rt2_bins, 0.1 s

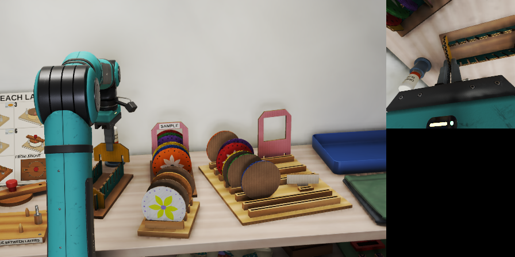R 812 -35 109, 0 0 -100, -96 26 0, 5. Camera -861 -190 716, 95 -6 -32, -7 -100 -3

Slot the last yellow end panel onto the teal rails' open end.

0 128 128 125 128 128 128 255
